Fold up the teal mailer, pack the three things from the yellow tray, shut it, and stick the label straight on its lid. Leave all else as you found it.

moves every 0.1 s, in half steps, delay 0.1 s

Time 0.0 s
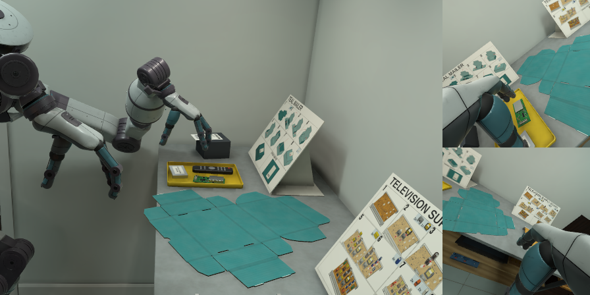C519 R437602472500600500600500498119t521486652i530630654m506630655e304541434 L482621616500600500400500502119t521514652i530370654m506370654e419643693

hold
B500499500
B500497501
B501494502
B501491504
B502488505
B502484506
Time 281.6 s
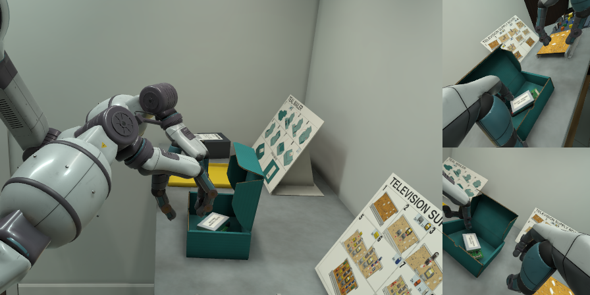C519 R494611480520597514594477524043t522526653i530589655m506589654e419606364 L491627540503600499409503542082t521512652i522375654m508446593e374628588

R506444597491498511500 L468520533480516471500t500487501i500509500
R505446599490498510500 L468518536478516470500t500487500i500510500e391510517
R506444595490500510500 L469518532480516471500t500490499i500509499
R504446591490500510500 L470518527480516471500t500490500i500510500
R505444589491500511500 L470520527480516471500t500490500i500510500
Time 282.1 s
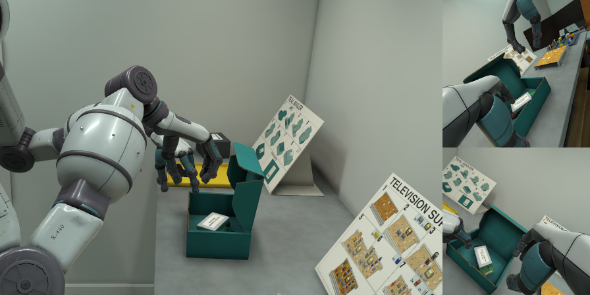C519 R494597504512599506596487526042t522526653i530589655m506589654e443611398 L484631547526595480420532551055t522493653i522391655m508446593e348630594

R509450590491498511500e579476625 L469522532477516471500t500489500i500511500
R535460577494500511500e566468603 L471522533477516471500t500489500i500511500
R566474559495504509500 L471520533479514472500t500490500i500511500
R587484545498504509500 L473520530480514471500t500491500i500511500
R595488538498504509500 L476520527481514472500t500491500i501511500
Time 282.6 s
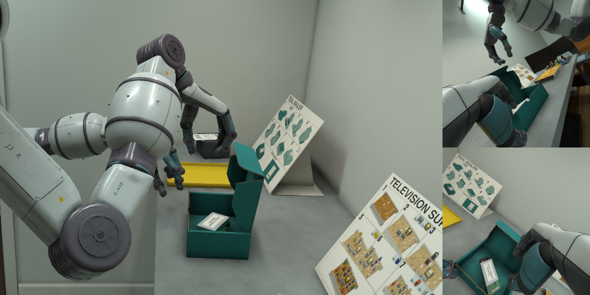C519 R505588522502600500597498526042t522526653i530589655m506589654e459604423 L477635554544580460439559553031t522478653i522407655m508446593e330628596

R598488538500504510500 L485514519487510481500t500491500i501511500
R597486540501506508500 Lt500491500i501511500
R597488540499506507500e537456550 Lt500491500i501511500
R592490536499506507500e535454546 L500500500t500490500i501510500
R559494522 Lt500490500i501505500
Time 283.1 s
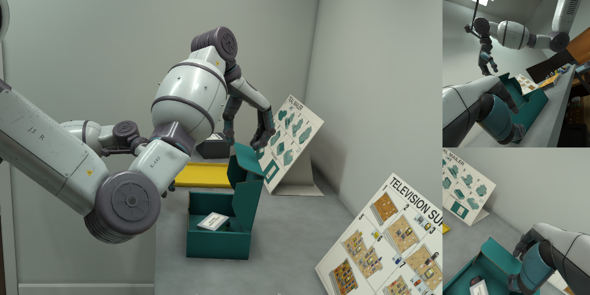C519 R529584532492600499597508521042t522526653i530589655m506589654e469593438 L475637556548574453447567551009t522464653i524424655m508446593e327629594

R525498507 Lt500498499i500504499
Lt501489497i502514496m500500497
Lt500499500i500501500m501500500
Lt500499501m500500501
R500502500 Lt499501501
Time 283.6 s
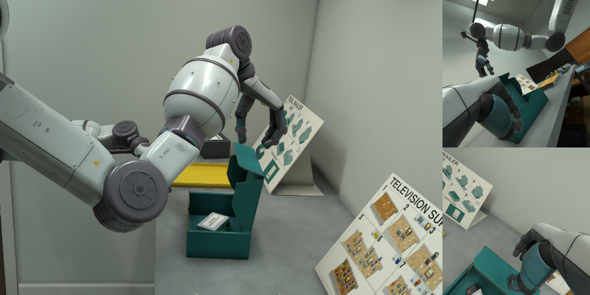C519 R532584533493600499598507521042t522527653i530590655m506589654e470592439 L475637556548574453447567551000t522457653i525430654m509446592e327629594

L502502501t500492498i501508498m500500499
R501502498 Lt500499500i500499500m500500501
R501502498 Lt500496499i500504499m500500499
Lt500503501i499494501m500500501
hold
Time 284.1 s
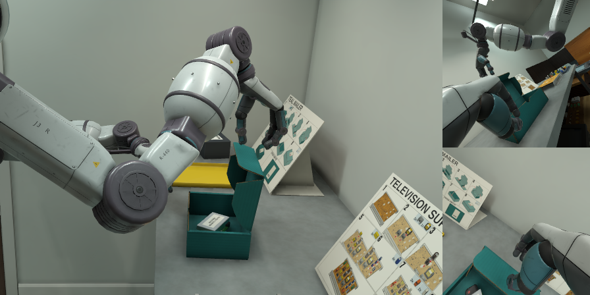C519 R532584533493600499598507521042t522527653i530590655m506589654e470592439 L475637556548574453447567551000t522454652i525431654m508446593e327629594

hold
L511512480i500499501
L523524459
L528532446
L527530447
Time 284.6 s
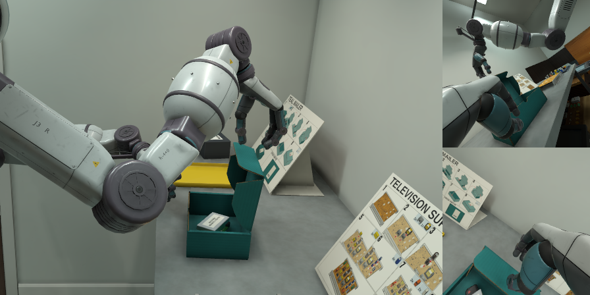C519 R532584533493600499598507521042t522527653i530590655m506589654e470592439 L479641549548574453446567551000t522456653i524428655m509446593e330631590

L526530449
R500504500 L526530452
R507522498 L526528452
R513542493 L528524456
R505546491 L527518470
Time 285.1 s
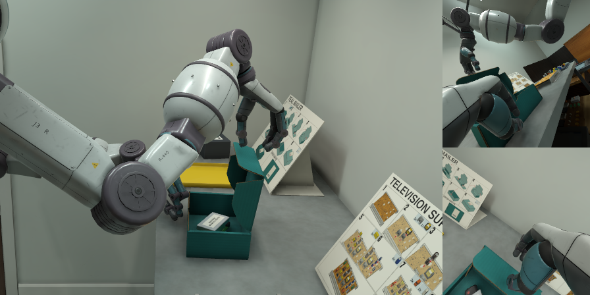C519 R534588532493600499598507521042t522527653i530590655m506589654e469594438 L486648537548574453447567551000t522456653i524428655m509446593e337635582

R492534494 L523510485
R478522498 L514504496
R472520500
R470520499
R473520496
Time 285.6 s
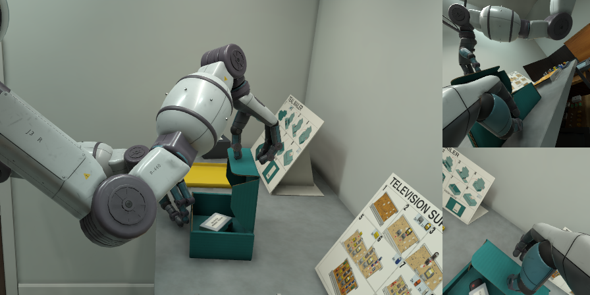C519 R529595531493600500598507521042t522527653i530590655m506589654e465599435 L489650535548574453447567551000t522456653i524428655m509446593e340636581

R473520496 Lm500500499
R471518497t499500500
R469520500500500497500
R467522499499500494500
R466522498501498493500i500499500
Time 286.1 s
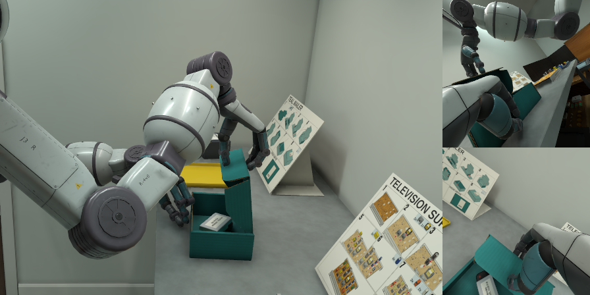C519 R521600531495600500598505520042t521527653i530590655m506589654e461603432 L489650535548574453447567551000t522456653i524428655m508445593e340636581

R466522498499498494500
R467522496499500494500e484516479
R467524496501500493500t500499501
R466528498500500487500 Lm500501500
R468528498501500480500t501500500i500498500
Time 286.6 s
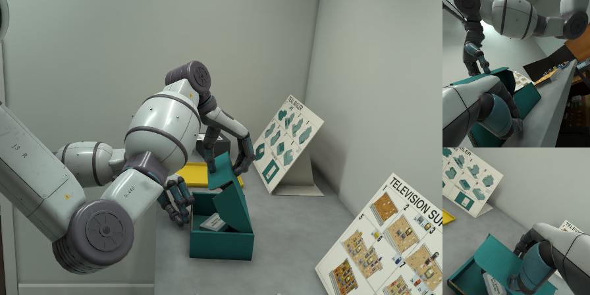C519 R513605530503600500598497521044t521525654i530590655m506589654e455609427 L489650535548574453447567551000t522456653i524428655m508445593e340636581

R468532498500500474500
R468532498501500470500
R468534498501500470500t500502500
R474534497503500471500
R478532498502498476500t500503500e474514466
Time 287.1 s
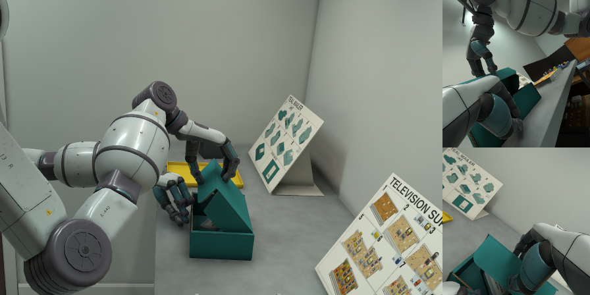C519 R506612530527596502594473520044t521525654i530589655m506589654e447615418 L489650535548574453447567551000t522456653i524428655m508446593e340636581

R483530499500498477500e478510470
R486530499501500480500t500503499e477510474
R486532499501500480500t500503499 Lm500499501
R488530498502500478500
R488532498500500477500t500504499
